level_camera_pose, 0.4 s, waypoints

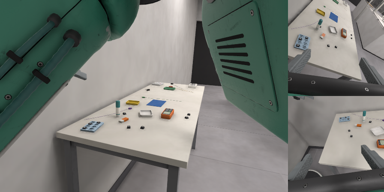R 325 68 717, -88 48 3, 6 5 100, 110. L -241 102 575, 48 39 79, 86 -38 -33, 110. Base. Camera 373, 1 24 97, 100 -3 0
R581517429412548503506505600110 L440525394548539579586462467110 B500500500

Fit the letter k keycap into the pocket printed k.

R582517429 B514428500
